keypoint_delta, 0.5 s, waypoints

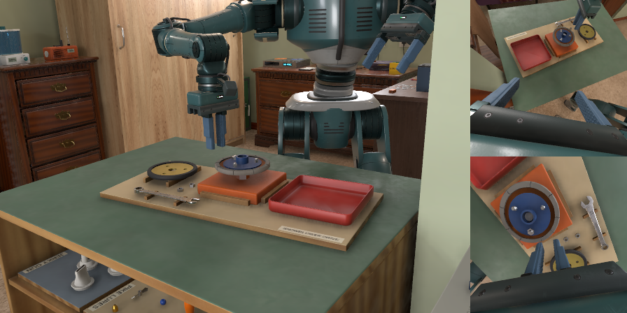R -55 280 1019, 0 100 -1, -75 0 -66, 20. L 332 126 1067, -56 80 -22, -36 1 93, 110. Base. Camera 396, -1 30 96, 100 4 0

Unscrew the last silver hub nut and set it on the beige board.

R541498500506499494496500508 L500500500 B500500500
